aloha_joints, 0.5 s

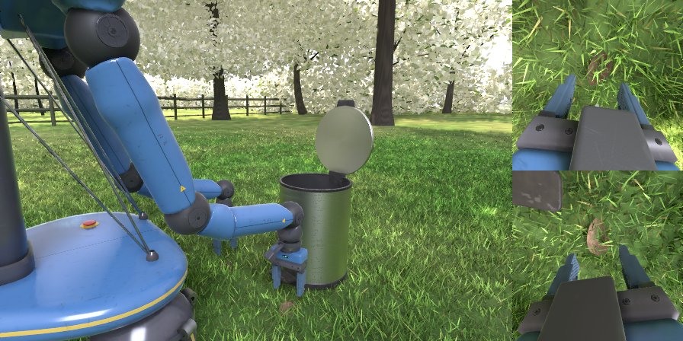R joints -1 16 67 0 -83 -20, 526 -210 80, 0 0 -100, 35 -94 0, 66. L joints -12 17 66 0 -82 -68, 521 123 80, 0 0 -100, -98 -18 0, 68. Torso joints 55. Camera -70 -820 610, 60 77 -21, 79 -62 0
[-0.204, 0.294, 1.144, 0.005, -1.437, -1.191, 0.72, -0.012, 0.279, 1.164, 0.002, -1.443, -0.347, 0.70, 0.055]

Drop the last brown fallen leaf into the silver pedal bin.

[-0.208, 0.381, 0.794, 0.000, -1.177, -1.275, 0.30, -0.017, 0.371, 0.811, -0.004, -1.178, -0.296, 0.27, 0.054]
